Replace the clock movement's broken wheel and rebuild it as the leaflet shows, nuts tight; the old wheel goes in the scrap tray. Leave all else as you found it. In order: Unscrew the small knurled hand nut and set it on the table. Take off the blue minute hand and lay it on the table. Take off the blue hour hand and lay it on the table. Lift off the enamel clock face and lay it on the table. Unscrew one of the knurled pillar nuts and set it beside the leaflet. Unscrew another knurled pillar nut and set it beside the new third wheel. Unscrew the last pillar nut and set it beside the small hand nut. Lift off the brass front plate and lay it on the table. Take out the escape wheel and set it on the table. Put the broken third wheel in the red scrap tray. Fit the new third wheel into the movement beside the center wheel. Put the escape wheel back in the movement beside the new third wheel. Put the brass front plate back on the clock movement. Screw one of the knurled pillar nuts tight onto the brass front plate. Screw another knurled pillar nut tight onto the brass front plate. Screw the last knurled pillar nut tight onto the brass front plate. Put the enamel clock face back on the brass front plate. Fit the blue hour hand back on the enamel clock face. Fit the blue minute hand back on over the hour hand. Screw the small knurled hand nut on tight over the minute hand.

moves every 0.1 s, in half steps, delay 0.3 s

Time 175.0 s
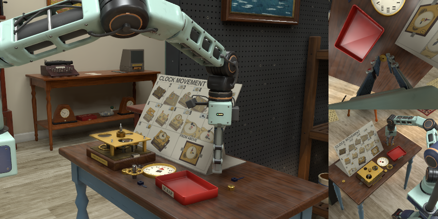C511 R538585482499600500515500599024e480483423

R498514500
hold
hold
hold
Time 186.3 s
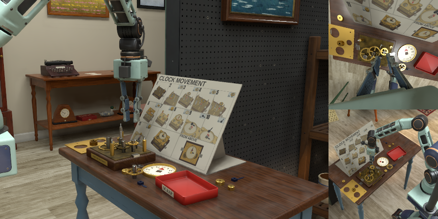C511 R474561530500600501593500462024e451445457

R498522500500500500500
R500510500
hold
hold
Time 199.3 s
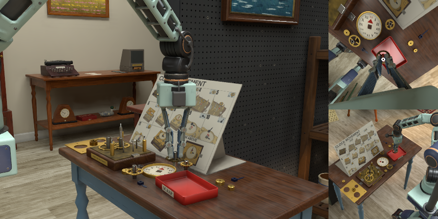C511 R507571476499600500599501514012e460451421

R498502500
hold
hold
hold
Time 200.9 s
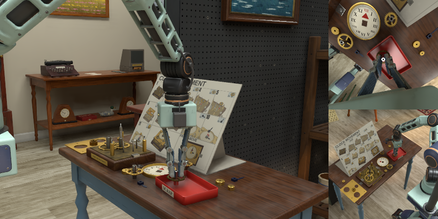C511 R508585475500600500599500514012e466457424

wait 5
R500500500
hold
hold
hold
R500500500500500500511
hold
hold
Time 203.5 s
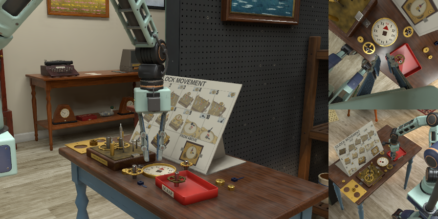C511 R489576485501600500599499514023e456445431

R494522503
R500512500
hold
hold
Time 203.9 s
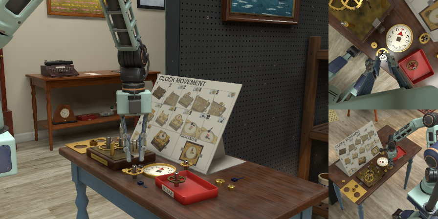C511 R479580491501600499599499514023e456445437

hold
hold
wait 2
R500504500
R498510500
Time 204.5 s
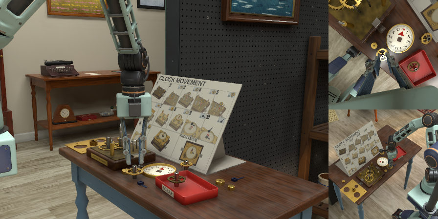C511 R479581491500600500599500514023e457446437

R498518500
R498524500
R500520502
R500514500
hold
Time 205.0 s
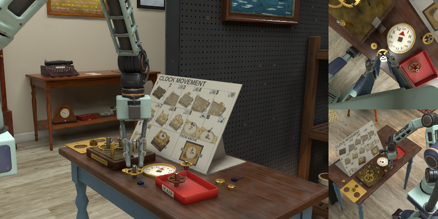C511 R479583491500600500599500514023e458447438

hold
hold
R500500500500500500486
hold
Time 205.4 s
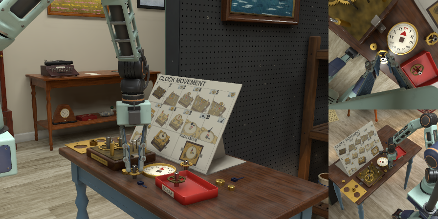C511 R478587491500600500599500514023e459448440

hold
hold
hold
hold
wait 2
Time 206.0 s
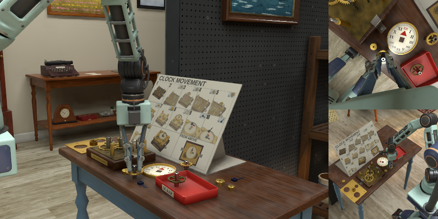C511 R478587491500600500599500514013e459448440

R500500500500500500496
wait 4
R500490500
R498478502
R496462513
R490448528
R482442552
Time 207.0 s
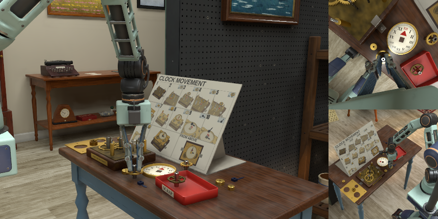C511 R478587491500600500599500514012e459448439

R475446571e487490522
R471448584
R471454584
R471456586
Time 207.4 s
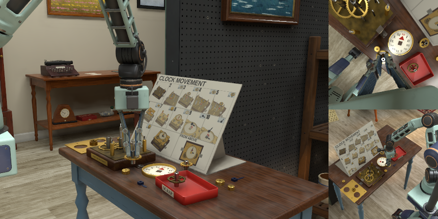C511 R476575498500600500599500514012e454443440

R472464579
R480490562
R487514543
R493524521
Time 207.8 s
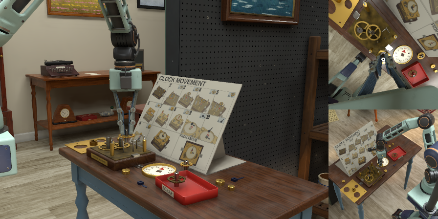C511 R471566514500600499599500514012e452443448

R497520507
R500510500502500500500
hold
hold
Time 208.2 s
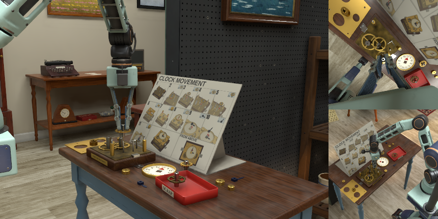C511 R467565527500600499599500514012e453446456

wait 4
R500502498
R500504498
R500506498
R500508500
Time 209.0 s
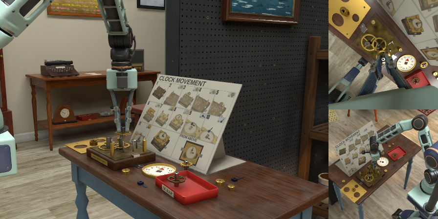C511 R467567527500600500599500514012e453446456

R500510500
R500510500
R500510500
R500512500
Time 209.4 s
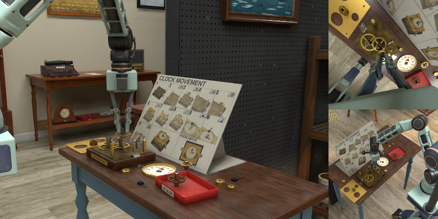C511 R467568526500600500599500514012e454446456

R500500500
hold
hold
hold
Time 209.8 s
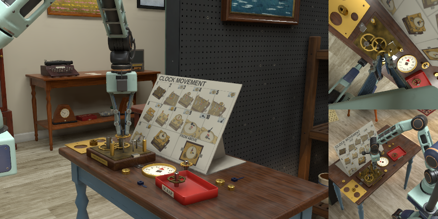C511 R466569526501600500599499514013e454447457

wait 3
R502500502
R505502503
R501502504
hold
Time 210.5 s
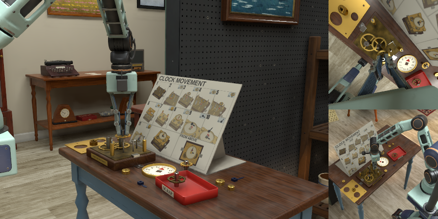C511 R466569526500600500599500514012e454447457

R496500501
R496500499
R495500497
R497500494
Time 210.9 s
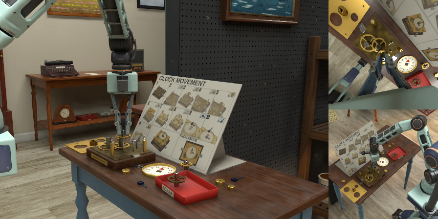C511 R467569527500600500599500514012e454447457

R501502494
R503502495
R504502497
R504502499
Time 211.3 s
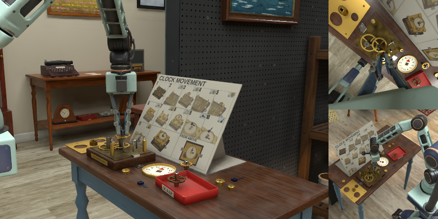C511 R466569526501600500599499514012e453446457

R504500501
R503500504
R501500504
R498502502
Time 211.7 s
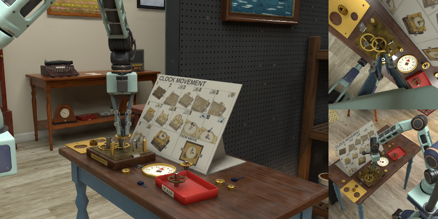C511 R467570526500600500599500514012e454447457

R498504500
R498508500
R500510500
R500510500
